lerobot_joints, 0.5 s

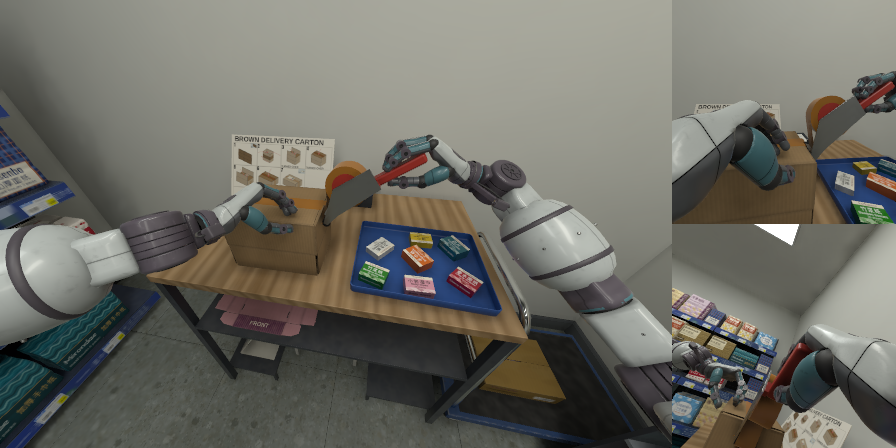R joints 64 46 -21 99 145 -53 -61, 707 -167 304, 10 92 -39, 18 37 91, 16, tips 22 39 153, 29 76 154, 6 75 155. L joints 95 67 -75 132 20 -32 98, 672 89 209, 32 -66 -68, -88 5 -47, 28, tips 21 -33 154, 30 -82 155, 6 -82 154. Torso joints 428. Base. Camera 225 -6 534, 79 -4 -61, -6 -100 0
{"right_j1.pos": 63.7, "right_j2.pos": 46.4, "right_j3.pos": -20.7, "right_j4.pos": 99.4, "right_j5.pos": 145.2, "right_j6.pos": -53.2, "right_j7.pos": -60.8, "right_grip.pos": 14, "right_thumb_x.pos": 21.5, "right_thumb_y.pos": 39.3, "right_thumb_z.pos": 152.7, "right_index_x.pos": 29.4, "right_index_y.pos": 76.4, "right_index_z.pos": 154.1, "right_middle_x.pos": 5.7, "right_middle_y.pos": 75.2, "right_middle_z.pos": 154.7, "left_j1.pos": 94.7, "left_j2.pos": 67.0, "left_j3.pos": -74.8, "left_j4.pos": 132.0, "left_j5.pos": 20.4, "left_j6.pos": -32.3, "left_j7.pos": 98.3, "left_grip.pos": 24, "left_thumb_x.pos": 21.3, "left_thumb_y.pos": -33.4, "left_thumb_z.pos": 153.6, "left_index_x.pos": 29.8, "left_index_y.pos": -81.9, "left_index_z.pos": 154.7, "left_middle_x.pos": 5.9, "left_middle_y.pos": -82.5, "left_middle_z.pos": 154.4, "t1.pos": 428.4, "forward.pos": 0.0, "left.pos": 0.0, "turn_left.pos": 0.0}

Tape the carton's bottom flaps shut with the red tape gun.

{"right_j1.pos": 81.1, "right_j2.pos": 49.0, "right_j3.pos": -34.9, "right_j4.pos": 100.7, "right_j5.pos": 131.1, "right_j6.pos": -51.5, "right_j7.pos": -42.8, "right_grip.pos": 1, "right_thumb_x.pos": 23.9, "right_thumb_y.pos": 66.7, "right_thumb_z.pos": 143.0, "right_index_x.pos": 29.4, "right_index_y.pos": 62.6, "right_index_z.pos": 148.9, "right_middle_x.pos": 6.1, "right_middle_y.pos": 64.3, "right_middle_z.pos": 149.1, "left_j1.pos": 94.6, "left_j2.pos": 66.7, "left_j3.pos": -75.2, "left_j4.pos": 131.5, "left_j5.pos": 21.0, "left_j6.pos": -32.0, "left_j7.pos": 98.2, "left_grip.pos": 23, "left_thumb_x.pos": 21.1, "left_thumb_y.pos": -33.5, "left_thumb_z.pos": 153.6, "left_index_x.pos": 29.8, "left_index_y.pos": -81.9, "left_index_z.pos": 154.7, "left_middle_x.pos": 5.1, "left_middle_y.pos": -79.4, "left_middle_z.pos": 154.5, "t1.pos": 428.9, "forward.pos": -0.1, "left.pos": 0.1, "turn_left.pos": 0.0}
